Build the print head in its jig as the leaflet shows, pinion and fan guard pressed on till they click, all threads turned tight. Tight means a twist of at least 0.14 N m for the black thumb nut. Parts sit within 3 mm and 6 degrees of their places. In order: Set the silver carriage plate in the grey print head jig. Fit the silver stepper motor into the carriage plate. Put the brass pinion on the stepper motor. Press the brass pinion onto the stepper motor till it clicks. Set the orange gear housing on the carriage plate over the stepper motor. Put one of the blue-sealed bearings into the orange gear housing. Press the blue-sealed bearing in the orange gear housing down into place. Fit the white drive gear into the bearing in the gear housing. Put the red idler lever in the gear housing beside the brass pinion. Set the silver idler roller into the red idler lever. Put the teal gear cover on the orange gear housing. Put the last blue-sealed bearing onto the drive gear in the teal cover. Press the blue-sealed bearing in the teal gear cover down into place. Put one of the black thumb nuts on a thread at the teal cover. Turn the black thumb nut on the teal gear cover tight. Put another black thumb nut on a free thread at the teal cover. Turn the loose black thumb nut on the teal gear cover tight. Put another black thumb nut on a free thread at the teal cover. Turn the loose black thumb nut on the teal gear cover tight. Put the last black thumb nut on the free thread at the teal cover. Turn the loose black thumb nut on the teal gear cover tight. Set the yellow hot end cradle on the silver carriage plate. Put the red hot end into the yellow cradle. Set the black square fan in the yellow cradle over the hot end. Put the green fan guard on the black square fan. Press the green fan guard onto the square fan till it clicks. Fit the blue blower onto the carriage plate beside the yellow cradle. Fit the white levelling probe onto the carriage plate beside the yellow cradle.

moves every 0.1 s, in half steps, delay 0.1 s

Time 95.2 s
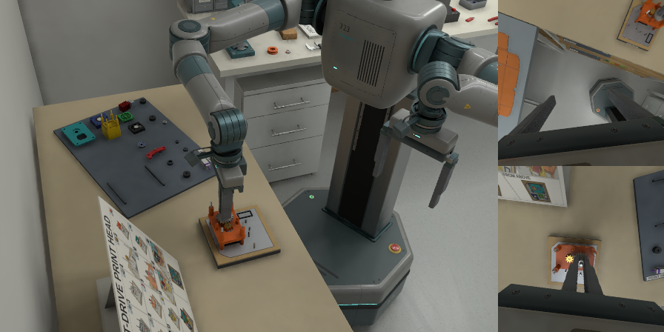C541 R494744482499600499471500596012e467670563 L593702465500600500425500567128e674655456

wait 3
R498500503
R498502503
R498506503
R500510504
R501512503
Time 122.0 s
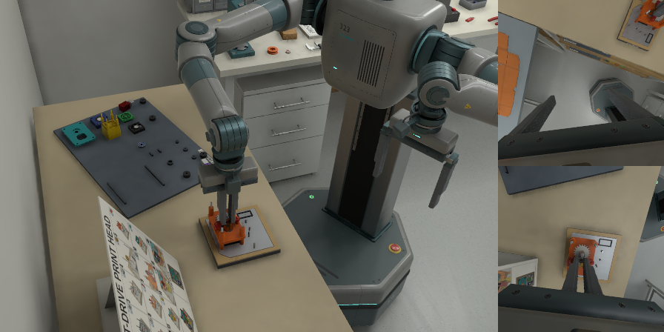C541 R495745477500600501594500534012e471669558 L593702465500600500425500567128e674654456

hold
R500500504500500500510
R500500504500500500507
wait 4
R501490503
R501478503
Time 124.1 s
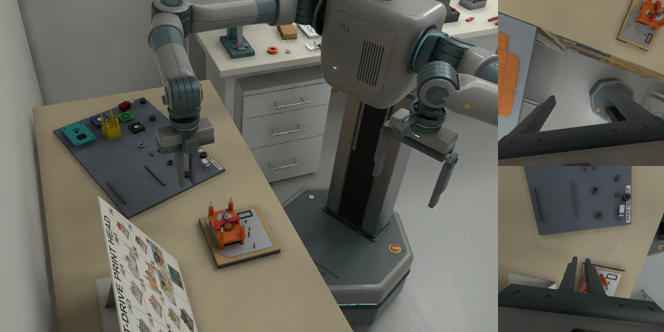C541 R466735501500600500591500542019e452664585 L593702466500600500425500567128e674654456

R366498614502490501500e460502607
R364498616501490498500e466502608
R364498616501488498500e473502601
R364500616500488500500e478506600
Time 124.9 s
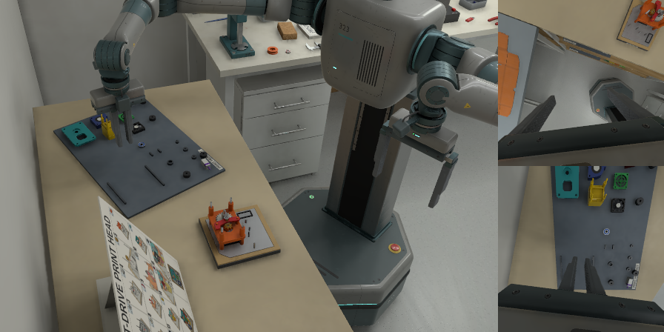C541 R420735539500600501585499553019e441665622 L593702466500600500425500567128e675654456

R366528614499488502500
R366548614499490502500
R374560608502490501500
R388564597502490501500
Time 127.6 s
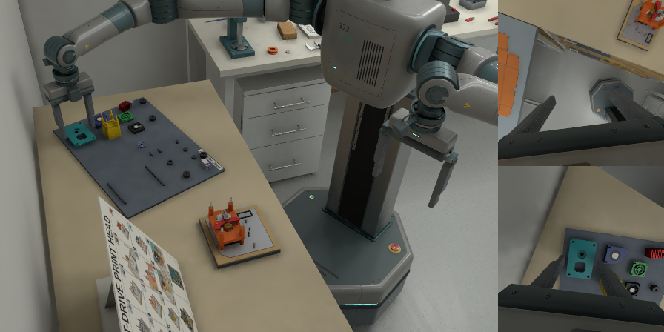C541 R379755573500600501577499563080e440676632 L592702466500600500425500567128e674654456

R503508499
hold
hold
hold
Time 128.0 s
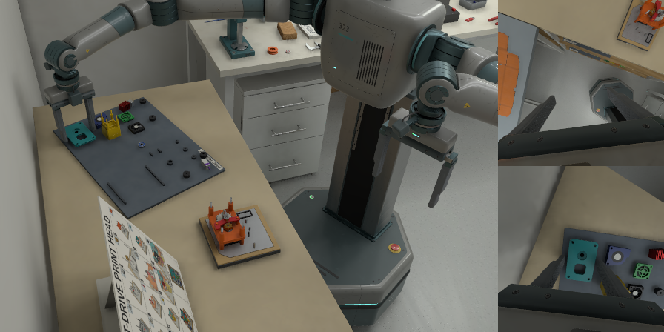C541 R379758573500600501577499563080e440677631 L592702466500600500425500567128e674654456

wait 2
R502498501499500502493
hold
R502498501500500500493
hold
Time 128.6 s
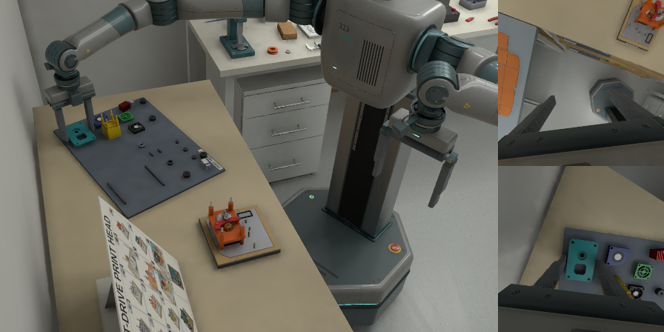C541 R379758573499600500577500563067e440677632 L592702466500600500425500567128e674654456

R502498501500500500493
hold
R502492501
R503480502
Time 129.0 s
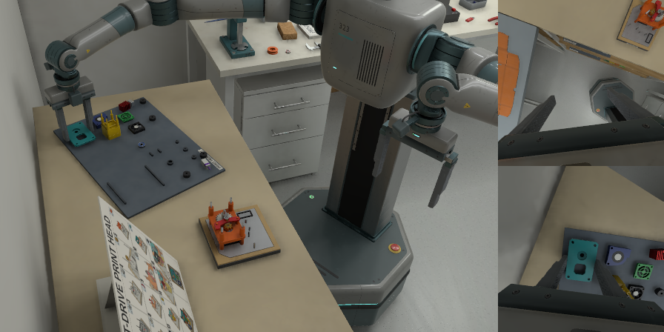C541 R379758573500600501577500563067e440677632 L592702466500600500425500567128e674654456

R510454495500502500500
R524420484
R550398461500504500500
R584390432500506500500
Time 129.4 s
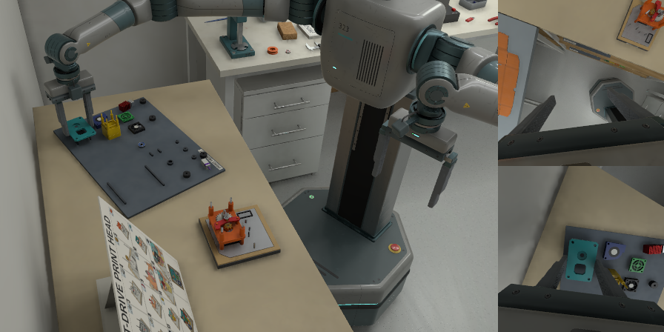C541 R381750571500600500578500563067e440674633 L592702466500600500425500567128e674654456

R612408410500510500500
R631436395501510498500e504464467
R639464391499510497500
R640484389499510497500
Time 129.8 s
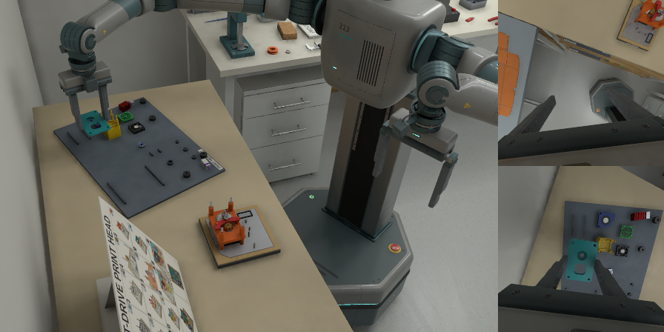C541 R399735556499600501581501559067e440667633 L593702466500600500425500567128e674654456

R640494389499512497500
R638498388501512498500
R638500388500512500500
R638498388498510499500
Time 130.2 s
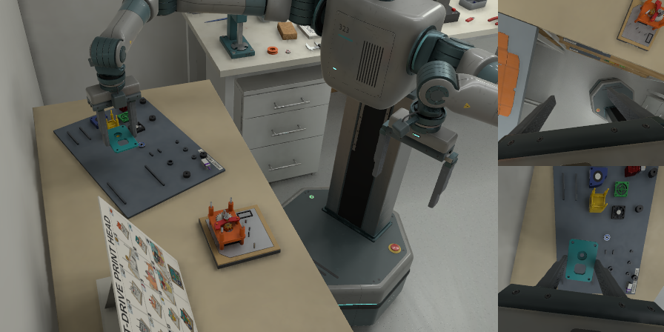C541 R422734537500600501585500553067e441665622 L592702466500600500425500567128e674654456

R638498391498510499500e522496396
R638498391498510499500e529492389
R638498391500512500500
R637500389500512500500
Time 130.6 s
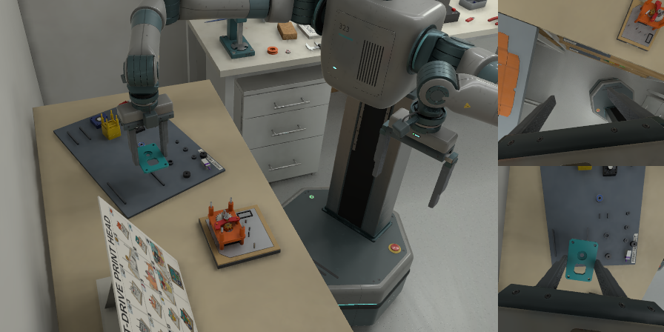C541 R446734518500600501588500548067e444664605 L592702465500600500425500567128e674654456

R637498389500512500500
R637498389498510499500
R636498391498510499500
R636498391498510499500
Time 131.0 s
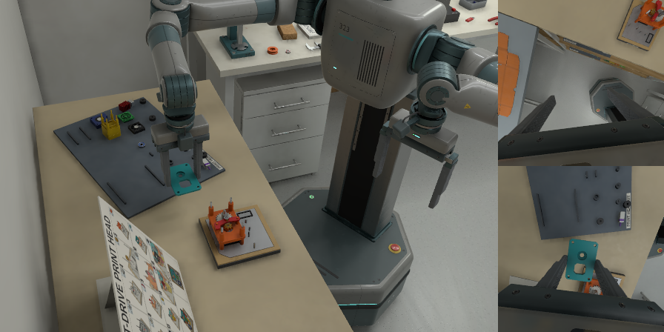C541 R469734499500600502591500541067e453663584 L593702465500600500425500567128e674654456

R629498399498510499500
R614498411497510501500
R586500433
R554500458497504501500
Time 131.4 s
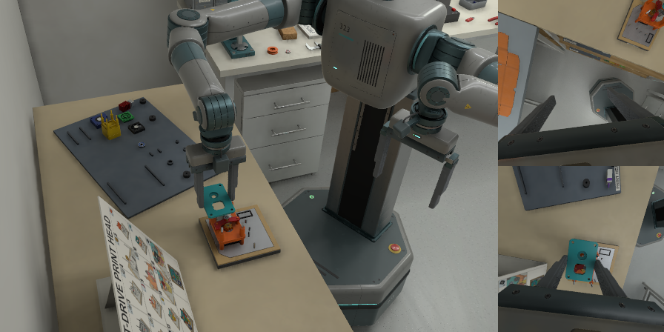C541 R490735482500600502593500536067e466664565 L593702465500600500425500567128e674654456

R527500479
hold
R502500501
hold
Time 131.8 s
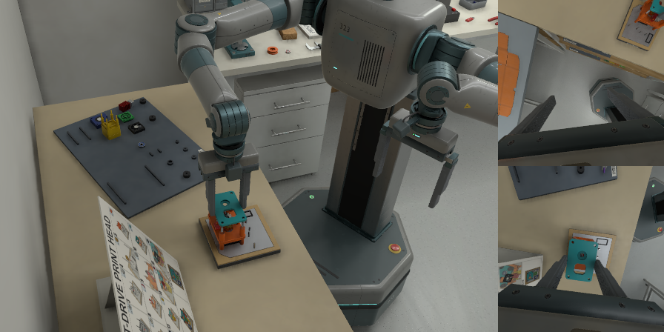C541 R495735477500600501594500535067e471664559 L593702465500600500425500567128e674654456

hold
R501498503
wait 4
R499498506
hold
hold
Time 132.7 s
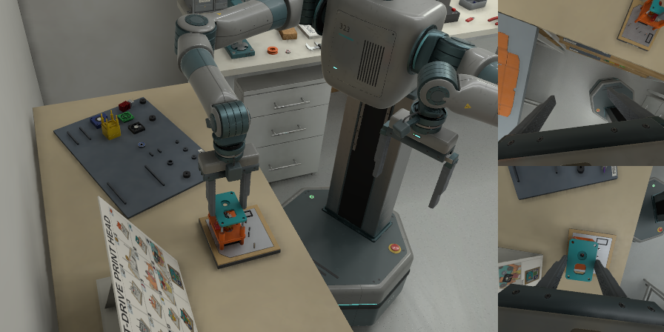C541 R495735477500600501594500535067e471664559 L593702465500600500425500567128e674654456

hold
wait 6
R499500502502500501500
R499502502
R499508502504500500500
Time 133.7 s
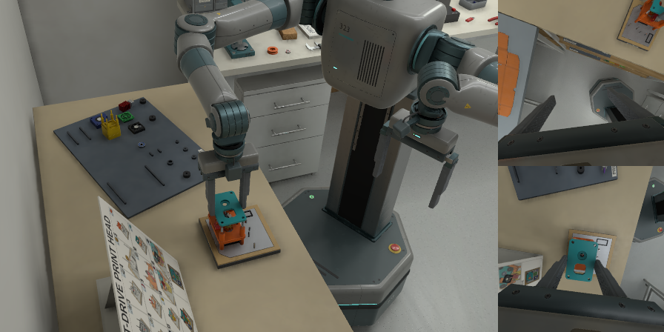C541 R495735478500600501594500535067e471664559 L593702465500600500425500567128e674654456

R501512503
R501512503
R501510503
hold
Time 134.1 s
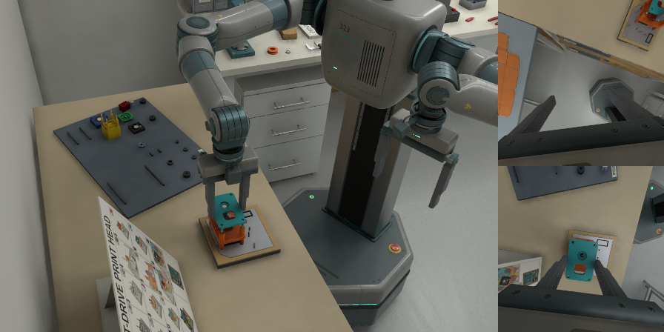C541 R495737478499600503594499535067e472665558 L593702465500600500425500567128e674654456

R501502503
hold
hold
hold
R501500503
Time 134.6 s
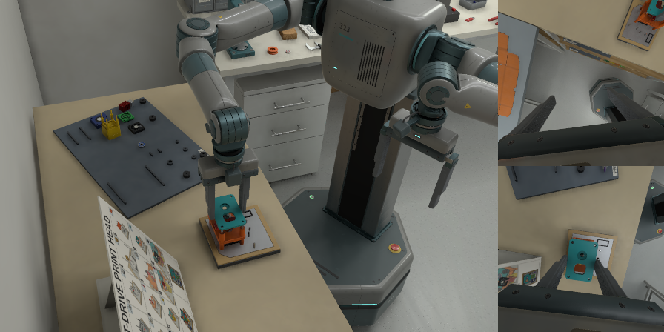C541 R495738478499600503594500535067e472666558 L593702465500600500425500567128e674654456

R501502503
R501508503
R500514504
R500516504
R500516504
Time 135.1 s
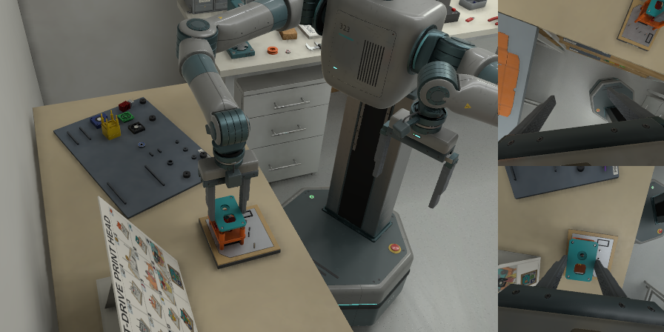C541 R495740477499600503594499535067e472667558 L593702465500600500425500567128e674654456

R499512502
R499508502
R499504502
hold
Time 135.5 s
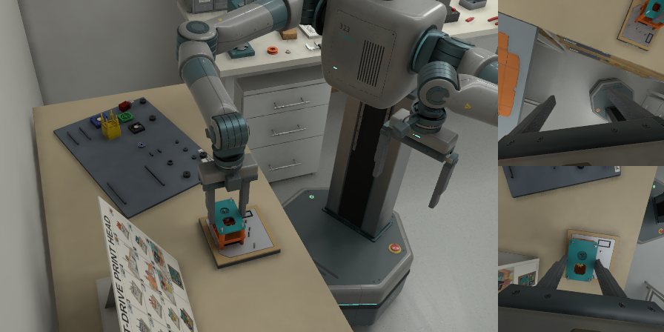C541 R495742477499600503594500535067e472668558 L593702465500600500425500567128e674654456

R500502504502502501500
hold
hold
hold
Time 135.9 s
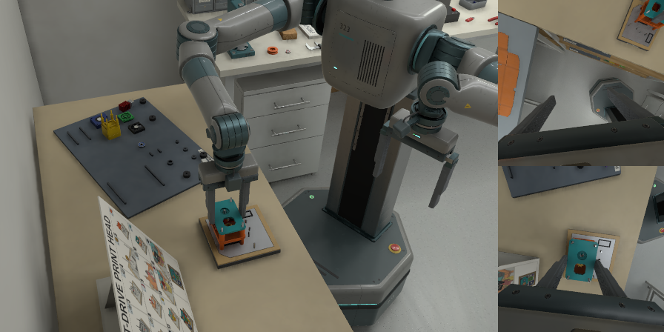C541 R495742477499600503594500534067e472668558 L593702465500600500425500567128e674654456

R500502504502500501510
R500502504502500501507
hold
R501500503
R501492503
